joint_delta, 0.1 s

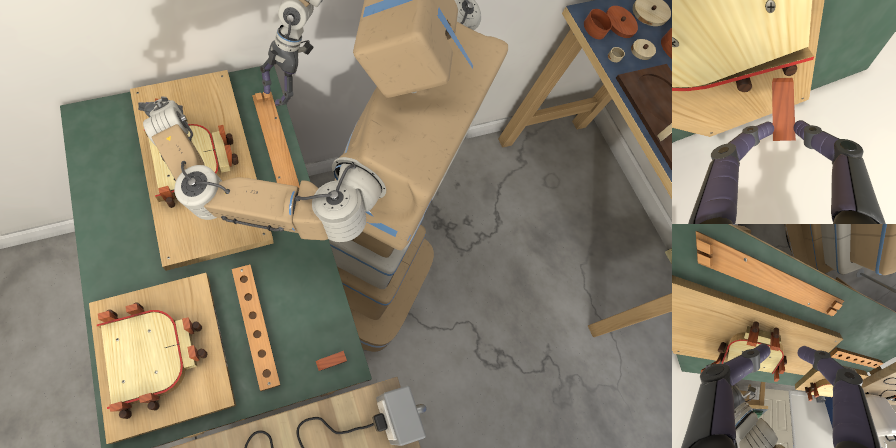R joints 112 13 -97 107 -60 12 35, 359 -2 242, 8 37 -93, -92 39 7, 31, tips 0 -24 146, 0 24 146. L joints 75 20 -82 59 -37 -12 -32, 650 121 132, 61 -40 -69, 74 60 30, 21, tips 0 19 145, 0 -18 146. Torso joints 568. Base. Camera -109 658 1327, 13 -36 -92, -88 -48 6

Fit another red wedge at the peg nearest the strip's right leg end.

Rt500500500i500500500 L495499498496506502496485t500490497i500515495 B500500500
